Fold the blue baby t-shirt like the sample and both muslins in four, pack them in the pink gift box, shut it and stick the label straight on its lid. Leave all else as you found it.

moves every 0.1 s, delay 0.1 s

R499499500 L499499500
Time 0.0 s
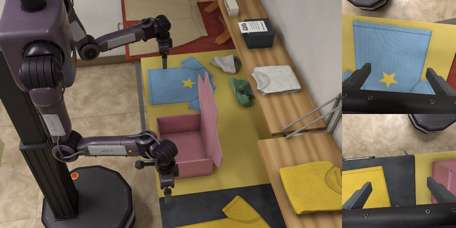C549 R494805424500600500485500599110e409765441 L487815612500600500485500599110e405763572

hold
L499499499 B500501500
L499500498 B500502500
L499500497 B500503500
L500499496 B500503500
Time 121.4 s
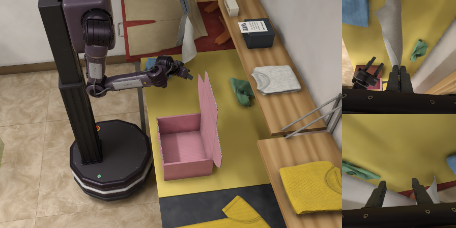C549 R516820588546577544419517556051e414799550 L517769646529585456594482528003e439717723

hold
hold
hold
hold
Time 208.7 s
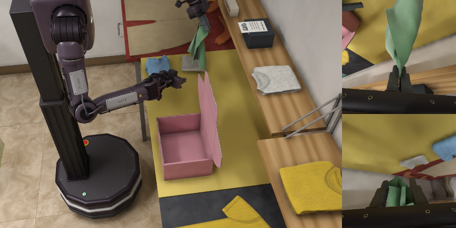C549 R509813579544556570415500553041e414771490 L539760601545583467554504584002e451704671

R510498514506494497500
R509497515506494497500
R509497514506495496500
R509497514507495497500
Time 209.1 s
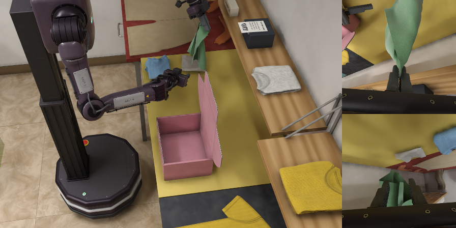C549 R514812585540547578411499546038e420771493 L540760601545583467554504584002e451704671

R508497514507495497500
R509497514506495497500
R508498513505495497500
R505497508503497498500
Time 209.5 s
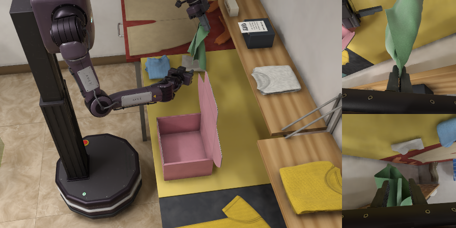C549 R518812592536537586408499539038e427771498 L539760601545583467554504584002e451704671

R501498502501499499500
hold
hold
hold
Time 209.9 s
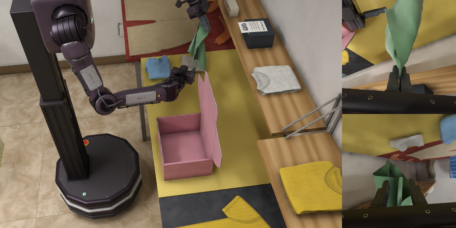C549 R520811594534534588407500536038e430770499 L539760601545583467554504584002e451704671

hold
R502500509500499500496
R505500517500497500494
R505500519500497500500
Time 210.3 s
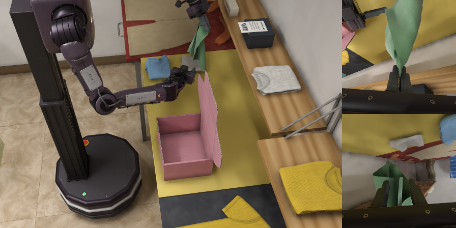C549 R520811595534534588407500536038e431770500 L539760601545583467554504584002e451704671

R505500518500497500500
R504500515500497500495
R503499512500497500497
R501499507500497500500
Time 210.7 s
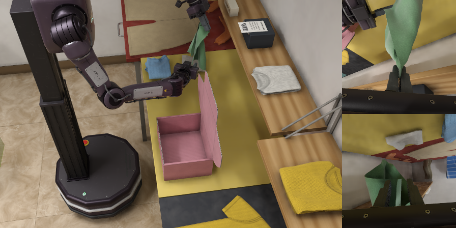C549 R523812603529534589405500531031e438768506 L539760601545583467554504584002e451704671

R500499504
R500499502500499500500
hold
hold
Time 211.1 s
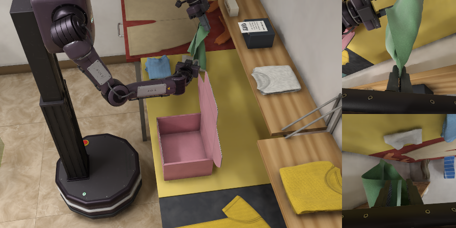C549 R524812606526534590404500528029e442767508 L539760601545583467554504584002e451704671

R498499499500500500490
hold
hold
hold
R499499499500500499491
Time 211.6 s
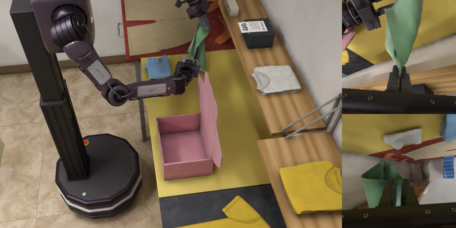C549 R524812606526534590404499528019e442767508 L539760601545583467554504584002e451704671

hold
R499499500500500500500
R499499500500500500495
R499499500500500500491
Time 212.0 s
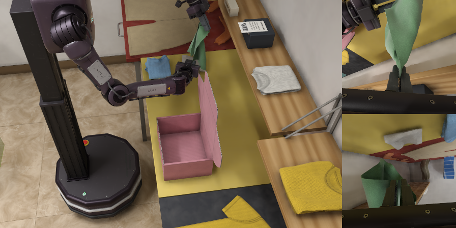C549 R524812606526534590404500528009e442767508 L539760601545583467554504584002e451704671

hold
hold
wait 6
R492499494497501501500 L494500501502503499500
R486498488495503502500 L489501502503506499500
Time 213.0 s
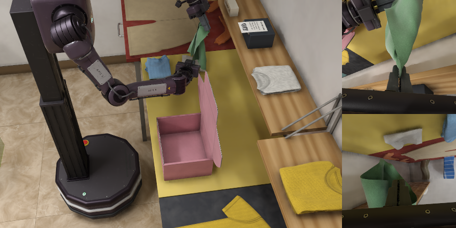C549 R524812606526535590404500528002e442767508 L539760601545583467554504584002e451704671

R484498486494504502500 L486501503503507499500
R484498486494504502500 L486501503503507498500
R486497486494504502500 L486503504504506498500
R488497485493504502500 L486504504504506499500
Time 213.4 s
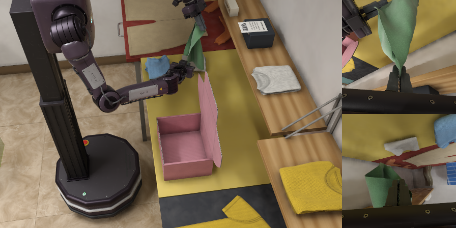C549 R517811600530544585406500534002e433770502 L534761603543584467562499578002e449703675

R489497484493504503500 L486504503503507499500
R489497483493504502500 L486504504503507499500
R489496483492502500500 L484504504504507498500
R489495481491501498500 L483504505505508498500
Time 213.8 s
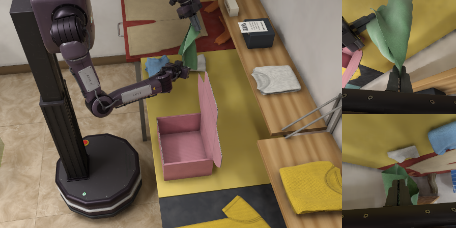C549 R513810593533554577408501539002e427770496 L528763605542585467570493571002e446704678

R489493479490501497500e492498488 L482506505505508499500
R490493478489502498500 L482506505505508499500
R492491478489502498500 L481507505505508498500
R493491479490501497500 L481508505504508498500
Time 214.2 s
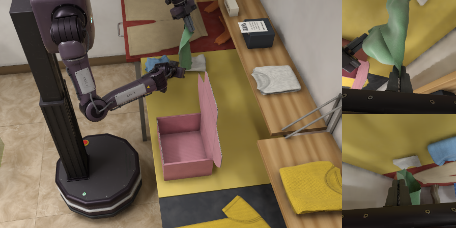C549 R508807583537564567409510540002e423769490 L521766607540586469578486562002e442704681

R495490480490501497500 L482509505504508499500
R497489481489501497500 L484509504505508499500
R500488483490500497500 L485509503505507499500
R501488484491500497500 L486509502504507499500
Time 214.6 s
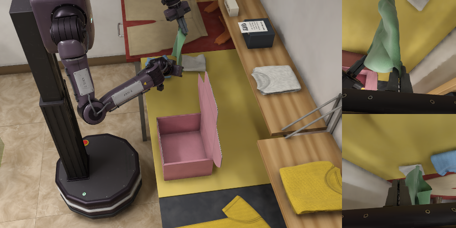C549 R507803575541572556410521539002e422767484 L514770609538588470584481551002e438705685

R502487485491500497500 L487510503504507498500e495499504
R502485486490500496500 L487511503504507498500
R501483486490499496500 L487511502504508498500
R501482486491499497500 L487512502504508499500
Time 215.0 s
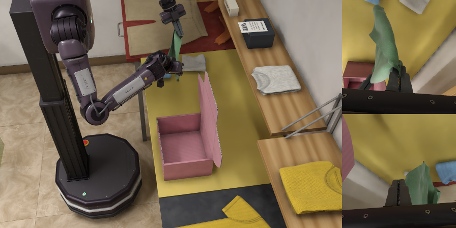C549 R508797568545577546412531535002e426766482 L508775610537588471588476540002e435705687

R502482487491500497500 L488513502505507499500
R502481488491500497500 L489514502505507498500
R502480489491499497500 L490515501504507498500
R502480490491499497500e523494507 L491514501504507499500
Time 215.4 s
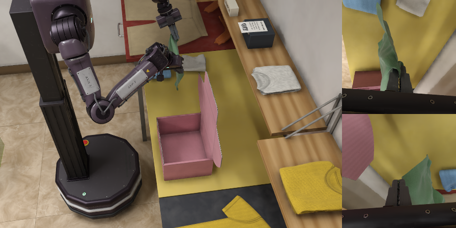C549 R509789563548580536413539529002e431764482 L504781611536589473592472528002e434706688

R501487493e517494503 L494508502
R500496495498501499500
hold
L498500503
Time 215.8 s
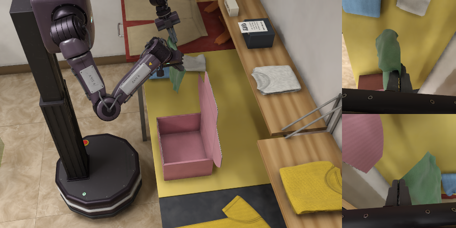C549 R510785562550581531414543526002e437762484 L502784611535590473593470523002e433707688

hold
hold
hold
hold
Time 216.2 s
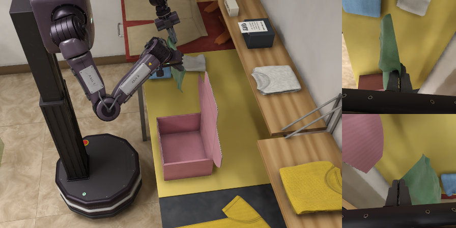C549 R510785561550581531414543526002e437762484 L502784610535590473593470523002e433707688

R500499497
hold
hold
hold
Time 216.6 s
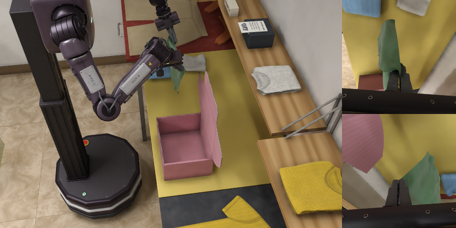C549 R510784561550581531414543526002e437762484 L502784610535590473593470523002e433707688

hold
hold
hold
hold
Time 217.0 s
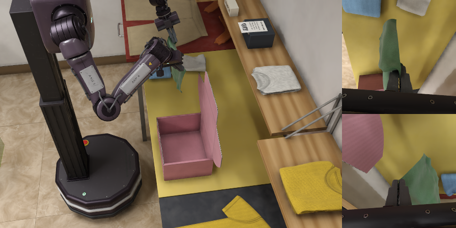C549 R510784561550581531414543526002e437762484 L502784610535590473593470523002e433707688

hold
hold
hold
hold
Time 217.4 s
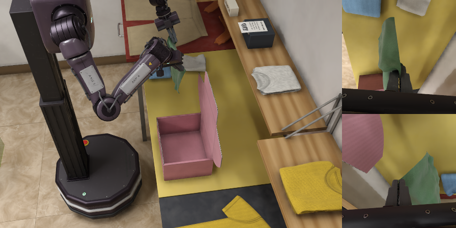C549 R510784561550581531414543526002e437762484 L502784610535590473593470523002e433707688

hold
hold
hold
hold
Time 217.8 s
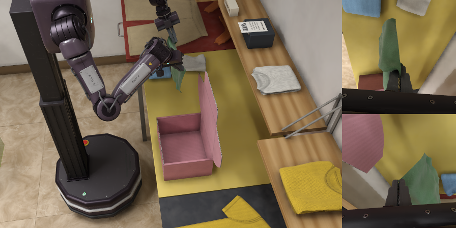C549 R510784561550581531414543526002e437762484 L502784610535590473593470523002e433707688

hold
hold
hold
hold
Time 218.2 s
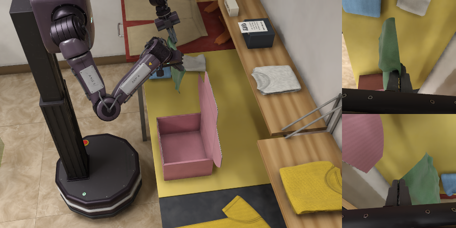C549 R510784561550581531414543526002e437762484 L502784610535590473593470523002e433707688

hold
hold
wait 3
Re504497498 L499500502500493501500
R500500498499501500500e506495496 L500500501498486502500
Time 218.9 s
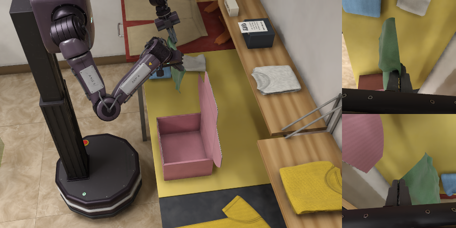C549 R510784561550581531414543526002e437762484 L502784610535590473593470523002e433707688

Re507494495 L500500499497484503500
R499501498 L499500498496484503500
R499501499e503497497 L499501498496484503500
R498500500499500499500e503498498 L499500499496483503500
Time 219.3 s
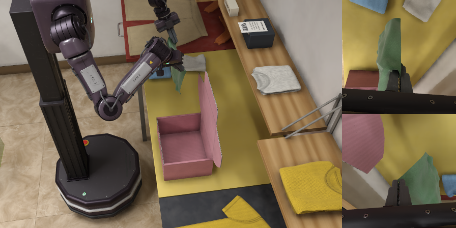C549 R510785561550581530414544526002e439761482 L502785610538590476586475544002e434709687

R498500500 L499499499496483503500
L499500499496484502500
R499500500 L499500499496484502500
R499501500499500500500 L499500499496484502500
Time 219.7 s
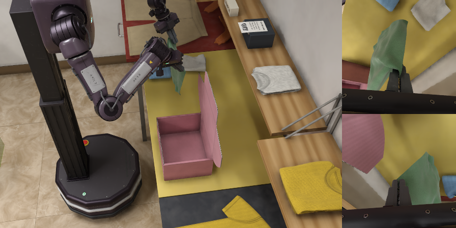C549 R510785561551581529414545526002e439760482 L502785609539590480573482565002e436710685

L499500500495484502500
R499500500499500500500 L499500500495484501500e502501499
L498500500495484501500
R498500500499500500500 L498500500495484502500
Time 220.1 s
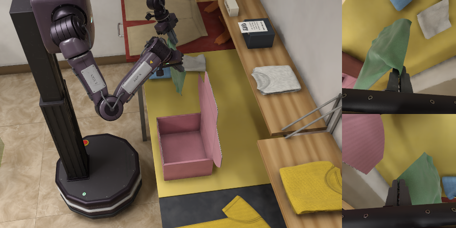C549 R510785561551581528414545525002e440760482 L502785609541590484556489582002e437711685

R498500499 L499500501495484502500
R499500499499500500500 L499500501496484502500
L499500501496483502500
R499500500499499500500 L499500500495483501500
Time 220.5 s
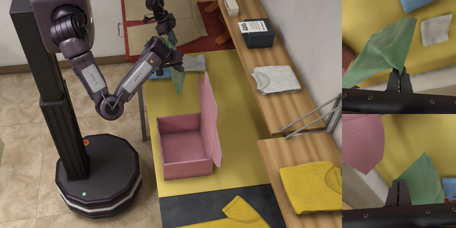C549 R510786561551582526414545525002e440760483 L502786610542590488534497594002e438713683

R498501500 L499500500495484501500
L498500501495485501500
R499500499499500499500 L499500501495485500500e502501499
L498500501495485500500
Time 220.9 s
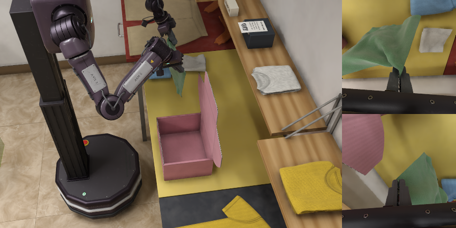C549 R510786561551582526414545524002e440760483 L502786610543590491510505599002e439715682

L498500501494485500500
R499500499 L499500501494484500500
R499500499499500499500 L499501501495484500500
R499500500 L499501501495485500500
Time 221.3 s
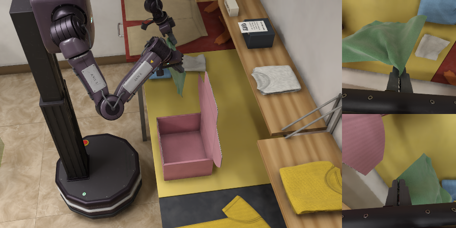C549 R510787561551582525414546523002e440760482 L502786611545589494486514598002e439716682

R499500500 L499500501494485500500
R499500500499499500500 L498500501495485501500
L498500501497491500500
L499499500499497500500
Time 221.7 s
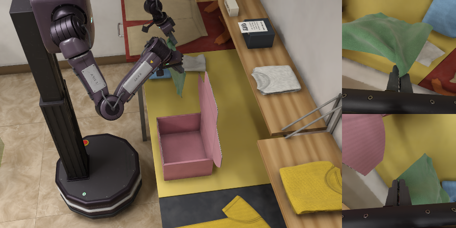C549 R510787561552582525415547522002e440760482 L502787611545589497464521591002e440718680

hold
hold
hold
hold
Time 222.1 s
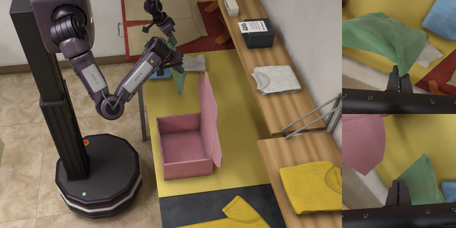C549 R510787561551582524414547522002e441760483 L502787611545589498461522590002e440718680

hold
hold
hold
hold
